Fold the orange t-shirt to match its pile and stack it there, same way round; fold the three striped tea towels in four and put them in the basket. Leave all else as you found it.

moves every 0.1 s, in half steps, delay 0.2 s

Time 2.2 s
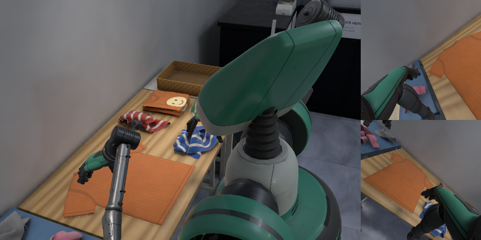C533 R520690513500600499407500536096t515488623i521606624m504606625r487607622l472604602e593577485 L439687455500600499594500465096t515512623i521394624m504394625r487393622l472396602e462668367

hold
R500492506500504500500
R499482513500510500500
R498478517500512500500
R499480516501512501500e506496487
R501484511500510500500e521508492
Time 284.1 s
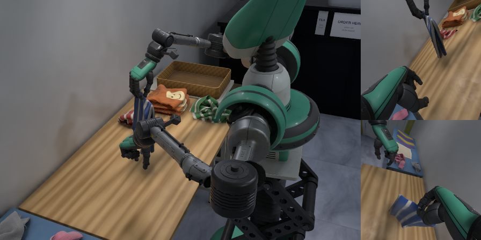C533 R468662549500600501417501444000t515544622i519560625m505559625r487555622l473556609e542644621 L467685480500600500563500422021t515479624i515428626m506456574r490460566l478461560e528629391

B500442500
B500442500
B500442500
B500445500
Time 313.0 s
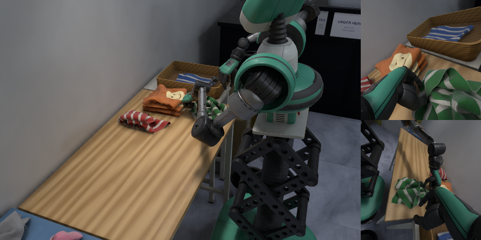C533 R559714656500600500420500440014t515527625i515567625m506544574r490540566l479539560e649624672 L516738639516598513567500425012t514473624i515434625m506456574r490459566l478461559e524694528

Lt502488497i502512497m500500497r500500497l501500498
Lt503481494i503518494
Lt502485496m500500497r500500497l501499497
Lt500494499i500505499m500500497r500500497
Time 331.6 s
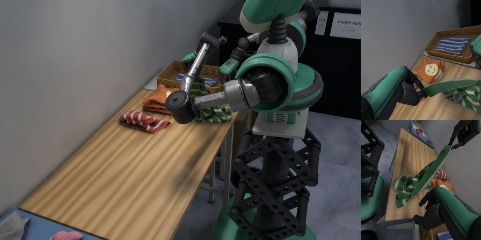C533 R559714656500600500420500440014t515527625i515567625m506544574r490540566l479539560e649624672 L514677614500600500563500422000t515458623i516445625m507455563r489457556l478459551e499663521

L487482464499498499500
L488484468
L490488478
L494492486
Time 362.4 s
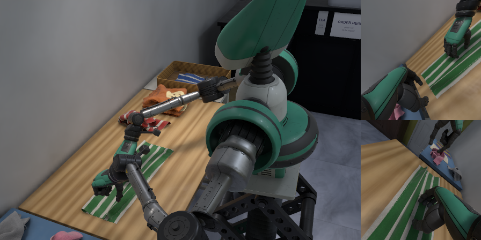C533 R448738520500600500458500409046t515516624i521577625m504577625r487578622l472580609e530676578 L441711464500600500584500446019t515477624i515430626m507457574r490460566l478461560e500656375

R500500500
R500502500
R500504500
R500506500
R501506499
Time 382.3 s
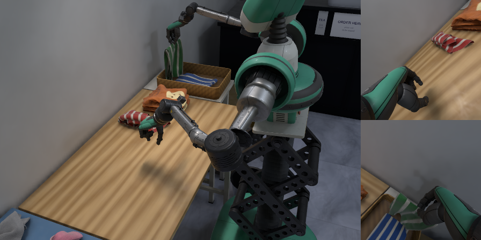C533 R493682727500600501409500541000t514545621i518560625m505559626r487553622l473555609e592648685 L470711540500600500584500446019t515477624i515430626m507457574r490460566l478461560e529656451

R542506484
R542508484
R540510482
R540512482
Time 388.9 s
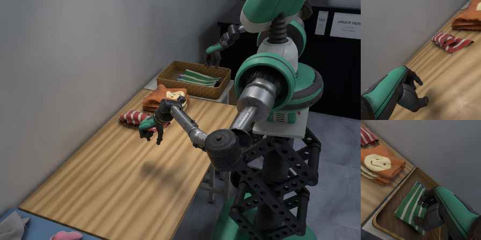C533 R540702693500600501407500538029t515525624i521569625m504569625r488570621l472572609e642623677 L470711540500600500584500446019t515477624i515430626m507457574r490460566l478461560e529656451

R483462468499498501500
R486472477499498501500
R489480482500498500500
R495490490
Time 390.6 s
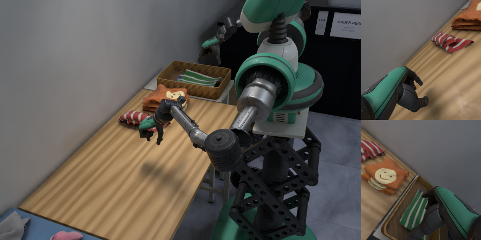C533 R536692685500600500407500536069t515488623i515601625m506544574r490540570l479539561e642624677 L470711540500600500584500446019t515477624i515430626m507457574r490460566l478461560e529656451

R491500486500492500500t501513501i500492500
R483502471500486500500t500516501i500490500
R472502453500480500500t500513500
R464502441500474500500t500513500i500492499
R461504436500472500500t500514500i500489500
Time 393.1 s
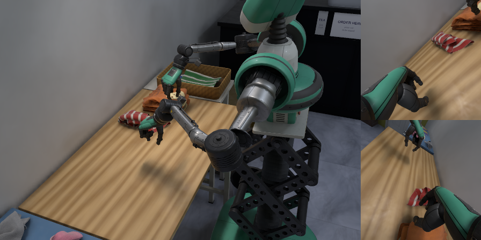C533 R487711619504600504434505425017t515524624i515569625m506544574r490540566l479539559e575667673 L470711540500600500584500446019t515477624i515430626m507457574r490460566l478461560e529656451

R472562483503480500500
R477568490504484498500e470514468
R483570492504488498500e476514470
R490562496e487518478
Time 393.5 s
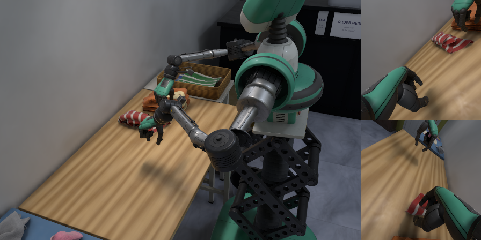C533 R481722614504600506445507417017t515524624i515569625m506544574r490540566l479539559e567671665 L470711540500600500584500446019t515477624i515430626m507457574r490460566l478461560e529656451

R497556497500498500500e498520485
R500542500
R500528500
R501514501
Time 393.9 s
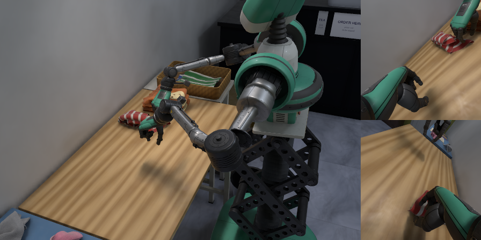C533 R479736614505600507449509414017t515524624i515569625m506544574r490540566l479539559e565675660 L470711540500600500584500446019t515477624i515430626m507457574r490460566l478461560e529656451

hold
hold
hold
hold
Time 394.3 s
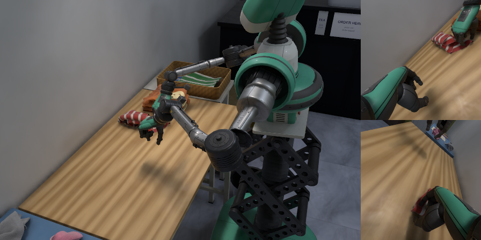C533 R480738614505600507449509414017t515524624i515569625m506544574r490540566l479539559e565675660 L470711540500600500584500446019t515477624i515430626m507457574r490460566l478461560e529656451

R500498500499500501500
R500500500497500503500
R500502500495500503500
R501502501493500505500
R501502501493500505500
R501502499493500505500
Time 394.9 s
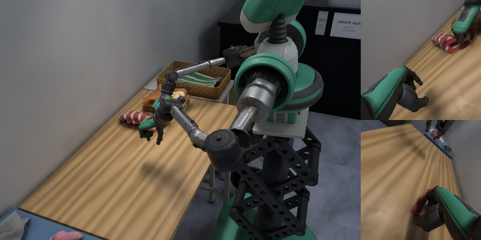C533 R479738614502600504449505414017t515524624i515569625m506544574r490540566l479539559e566676661 L470711540500600500584500446019t515477624i515430626m507457574r490460566l478461560e529656451

hold
R500500500496500502500
hold
R501500501
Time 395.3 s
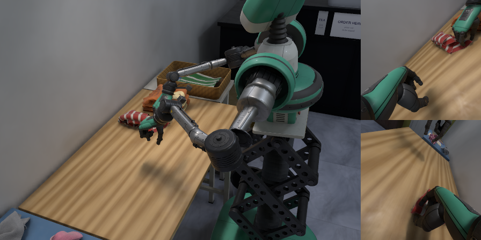C533 R479738613500600500449500414017t515524624i515569625m506544574r490540566l479539559e568677661 L470711540500600500584500446019t515477624i515430626m507457574r490460566l478461560e529656451

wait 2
R500500500
R500502500
R500504500
R500504500
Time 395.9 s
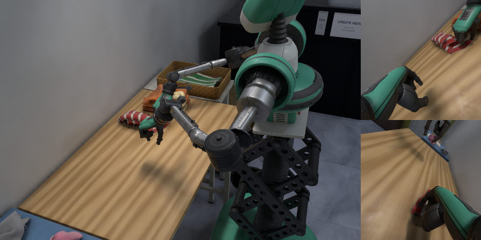C533 R479739613500600500449500414017t515524624i515569625m506544574r490540566l479539559e568678661 L470711540500600500584500446019t515477624i515430626m507457574r490460566l478461560e529656451

R500504500t500502500i500499500
Rt501507499i501495499m500500499r500500499
R500506497t502515497i502487497m500500497r500500497l500500498
R500504497t502524492i503477492
R500504497t502525491i503477491m500500497r500500497l500500497
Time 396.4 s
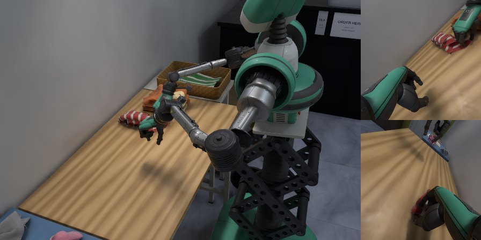C533 R479739613500600499449499414010t516529623i516564624m506544573r490540565l479539559e568678661 L470711540500600500584500446019t515477624i515430626m507457574r490460566l478461560e529656451

Rt503526488i504476488m500500497r500500497
R498500496t503523490i504479490m500500497r500500497l501501498
R498500496t503523489i504478489m500500497r500500497l501501498
R497502497t503524488i504476488m500500497r500500497l501501498
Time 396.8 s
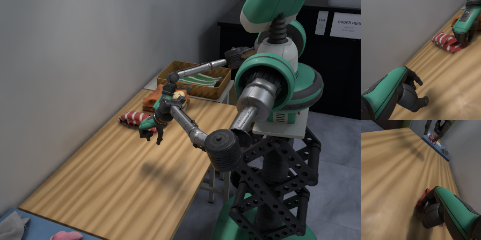C533 R479740613500600499449500414000t516540621i517555622m506544569r490540562l479540556e568678660 L470711540500600500584500446019t515477624i515430626m507457574r490460566l478461560e529656451

R499504499t503525488i504475487m500500497l500500498
R500504497i504475487m500500497r500501497l500500498
R500506497t503526487i504474486m500500497l500500498
R500506497t503527487
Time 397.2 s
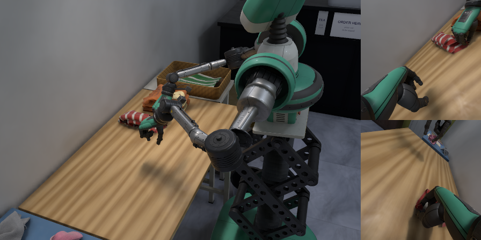C533 R479739612500600499449499414000t516540621i518554623m506544566r491540559l479540553e567678660 L470711540500600500584500446019t515477624i515430626m507457574r490460566l478461560e529656451

R500504500m500501498r499501499l500501499
R500504500i505474486r499501499
Rt503528486l500501499
Ri505473485r500501499
Rt504529486
Rr500501499
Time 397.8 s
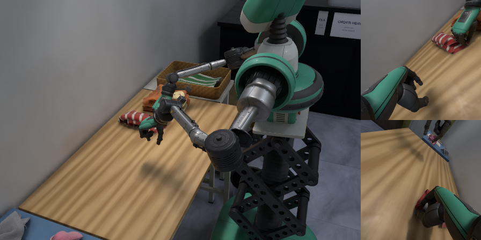C533 R479739612500600499449499414000t516540622i517554623m507545563r490543556l478542551e567678660 L470711540500600500584500446019t515477624i515430626m507457574r490460566l478461560e529656451

hold
hold
Rt504529485i506472484
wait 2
R500498500
R500488500
R500476500
R501466499
R501462499
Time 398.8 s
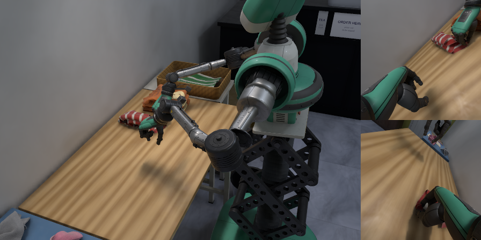C533 R478738612500600500449500414000t515540622i517554623m507545563r490543556l478542551e567677660 L470711540500600500584500446019t515477624i515430626m507457574r490460566l478461560e529656451

R500462497
R500464497
R500466497
R500468500
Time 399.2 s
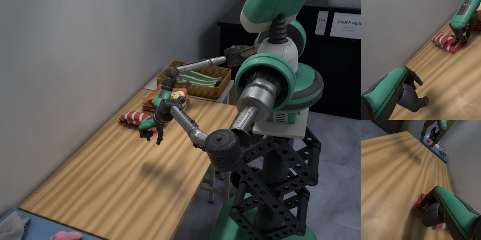C533 R479730611500600500449500414000t515540622i517554623m507545563r490543556l478542551e567675662 L470711540500600500584500446019t515477624i515430626m507457574r490460566l478461560e529656451

R501470499
R501478499
R500486497
R500492500
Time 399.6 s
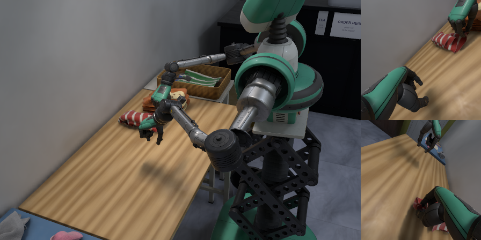C533 R479723611500600500449500414000t515540622i517554623m507545563r490543556l478542551e567673663 L470711540500600500584500446019t515477624i515430626m507457574r490460566l478461560e529656451

R500496500
hold
hold
hold
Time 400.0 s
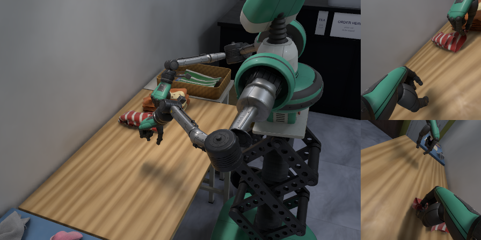C533 R479722611500600500449500414000t515540622i517554623m507545563r490543556l478542551e566673663 L470711540500600500584500446019t515477624i515430626m507457574r490460566l478461560e529656451

R500490494
R497480489
R492466482
R490458478
R492454476
R492454476
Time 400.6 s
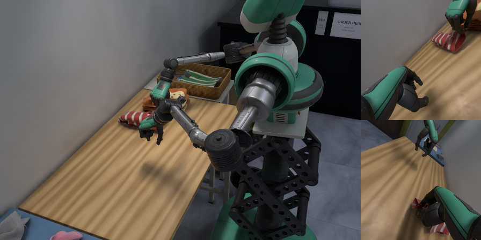C533 R478717608500600500449500414000t515540622i517554623m507545563r490543556l478542551e564671663 L470711540500600500584500446019t515477624i515430626m507457574r490460566l478461560e529656451

R493454475e481478497
R494454476
R496452480
R496450483
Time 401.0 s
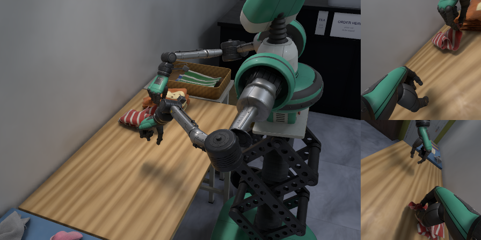C533 R476706602500600500449500414000t515540622i517554623m507545563r490543556l478542551e560667662 L470711540500600500584500446019t515477624i515430626m507457574r490460566l478461560e529656451

R498450485
R502450486
R504448487
R501448487
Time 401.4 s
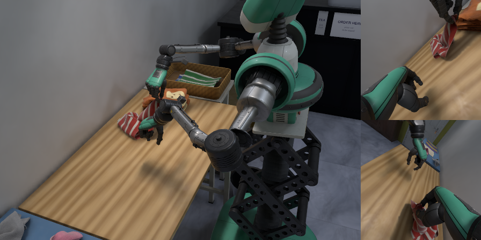C533 R476695599500600500449500414000t515540622i517554623m507545563r490543556l478542551e557663661 L470711540500600500584500446019t515477624i515430626m507457574r490460566l478461560e529656451

R501448487
R501450487
R502450486
R502450486
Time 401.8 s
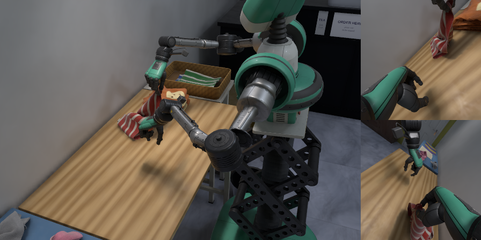C533 R476686596500600500449500414000t515540622i517554623m507545563r490543556l478542551e555659660 L470711540500600500584500446019t515477624i515430626m507457574r490460566l478461560e529656451

R502452489
R501460490
R501470493
R500480494e497486500
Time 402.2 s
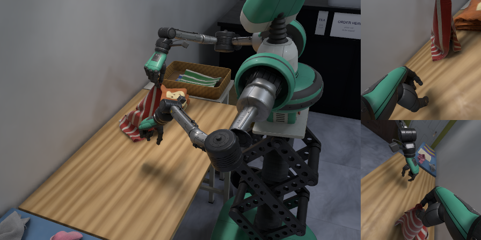C533 R476676594500600500449500414000t515540622i517554623m507545563r490543556l478542551e552655659 L470711540500600500584500446019t515477624i515430626m507457574r490460566l478461560e529656451

R500488497
hold
hold
hold
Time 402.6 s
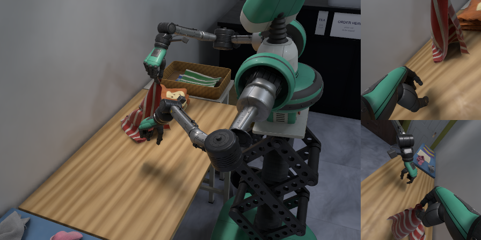C533 R476672593500600500449500414000t515540622i517554623m507545563r490543556l478542551e551653659 L470711540500600500584500446019t515477624i515430626m507457574r490460566l478461560e529656451

hold
hold
hold
hold
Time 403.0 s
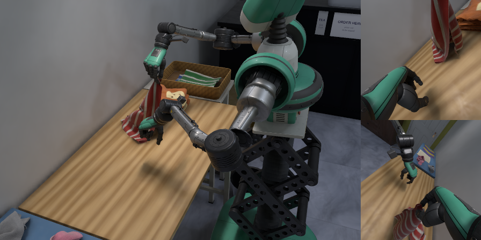C533 R476672593500600500449500414000t515540622i517554623m507545563r490543556l478542551e551653659 L470711540500600500584500446019t515477624i515430626m507457574r490460566l478461560e529656451

hold
hold
hold
hold
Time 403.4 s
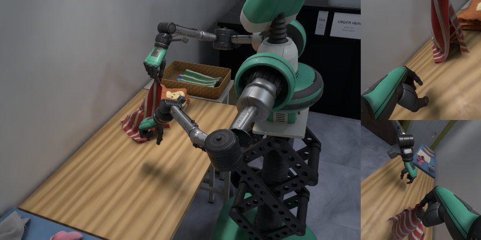C533 R476672593500600500449500414000t515540622i517554623m507545563r490543556l478542551e551653659 L470711540500600500584500446019t515477624i515430626m507457574r490460566l478461560e529656451

hold
hold
hold
hold
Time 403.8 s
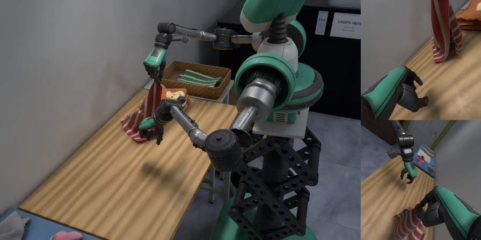C533 R476672593500600500449500414000t515540622i517554623m507545563r490543556l478542551e551653659 L470711540500600500584500446019t515477624i515430626m507457574r490460566l478461560e529656451

hold
hold
hold
hold
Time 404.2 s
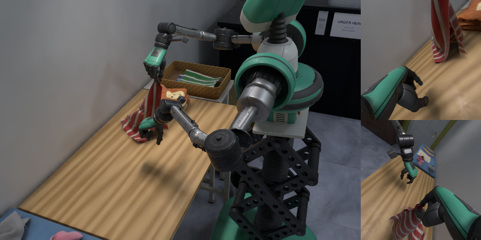C533 R476672593500600500449500414000t515540622i517554623m507545563r490543556l478542551e551653659 L470711540500600500584500446019t515477624i515430626m507457574r490460566l478461560e529656451

hold
hold
hold
R500498500
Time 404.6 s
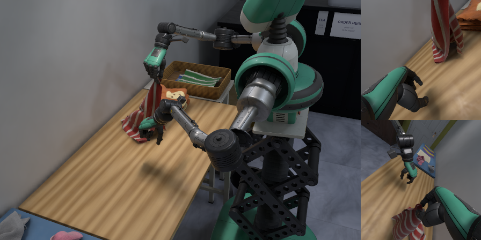C533 R476672593500600500449500414000t515540622i517554623m507545563r490543556l478542551e551653659 L470711540500600500584500446019t515477624i515430626m507457574r490460566l478461560e529656451

R499490499
R497480495
R492468491
R491458489
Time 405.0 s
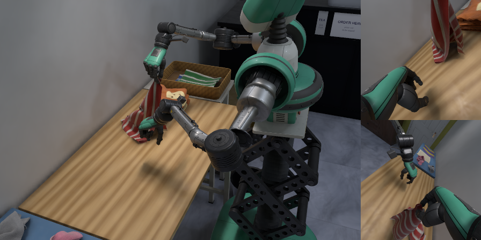C533 R476671593500600500449500414000t515540622i517554623m507545563r490543556l478542551e551652658 L470711540500600500584500446019t515477624i515430626m507457574r490460566l478461560e529656451

R491454489
R489452488
R489452488
R491454486
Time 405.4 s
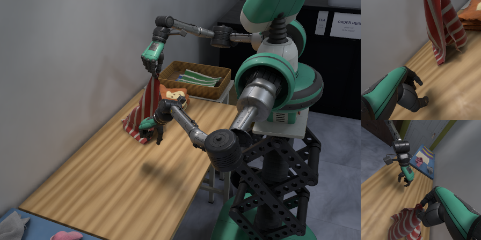C533 R474662590500600500449500414000t515540622i517554623m507545563r490543556l478542551e547647655 L470711540500600500584500446019t515477624i515430626m507457574r490460566l478461560e529656451

R494460489
R492464491
R494472495
R497482495
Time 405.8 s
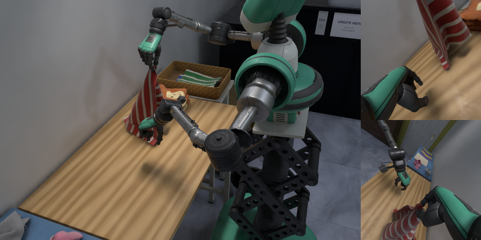C533 R472652588500600500449500414000t515540622i517554623m507545563r490543556l478542551e544641651 L470711540500600500584500446019t515477624i515430626m507457574r490460566l478461560e529656451

R499490499
hold
R500498500
hold
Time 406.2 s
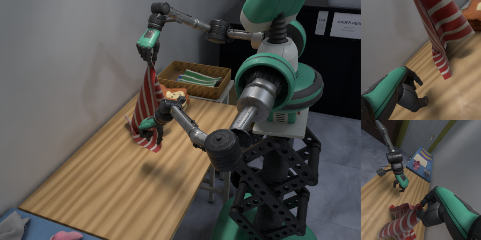C533 R471650587500600500449500414000t515540622i517554623m507545563r490543556l478542551e543640649 L470711540500600500584500446019t515477624i515430626m507457574r490460566l478461560e529656451

hold
hold
hold
hold
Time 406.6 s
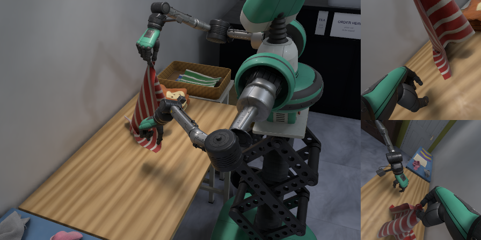C533 R471650587500600500449500414000t515540622i517554623m507545563r490543556l478542551e543640649 L470711540500600500584500446019t515477624i515430626m507457574r490460566l478461560e529656451

hold
hold
hold
hold
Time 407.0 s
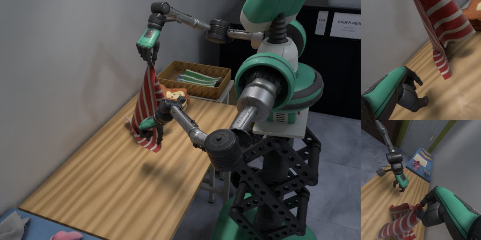C533 R471650587500600500449500414000t515540622i517554623m507545563r490543556l478542551e543640649 L470711540500600500584500446019t515477624i515430626m507457574r490460566l478461560e529656451

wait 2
R503502503 L500500503500506500500t500498500i500502500
R507504504 L499502504500514500500t500495499i500505499l501500499
R512506508 L499504507500524500500t500498500i500501500l501500500
R515506511 L499506510500530500500
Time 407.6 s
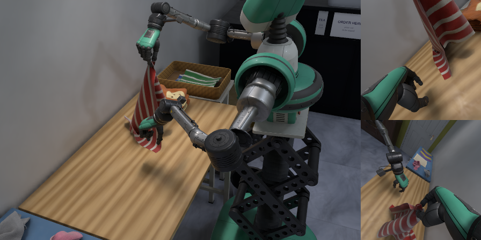C533 R471650587500600500449500414000t515540622i517554623m507545563r490543556l478542551e544640650 L470711540500600500582500443018t515477624i515430626m507457574r490460566l478461560e529656451

R515508511 L499506510501534501500
R515508511 L499506510501534501500
R515510511e514504520 L498506509500534500500
R515510511 L499506510500534500500
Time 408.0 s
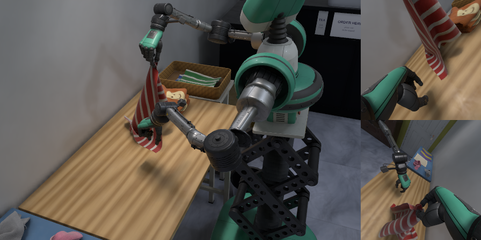C533 R475652590500600500449500414000t515540622i517554623m507545563r490543556l478542551e546642653 L470713542500600500565500424016t515475624i516431625m507457574r490460566l479461560e529657452

R516508512 L499506510500534500500
R516508512 L498504509500532500500
R515508511 L499506510500532500500
R515508511 L499506510500534500500
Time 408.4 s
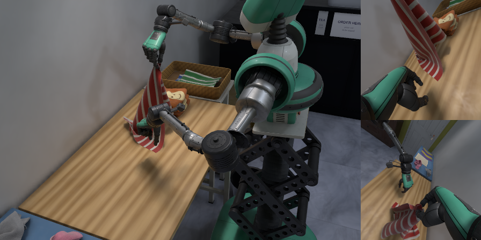C533 R478654592500600500449500414000t515540622i517554623m507545563r490543556l478542551e549644657 L469714544500600500547500412016t515475624i516431625m507457574r490460566l479461560e527660454

R516510509 L499508513500534500500
R517514508 L499512516500534500500
R517516508 L501514520500534500500
R519518506 L501516523500534500500
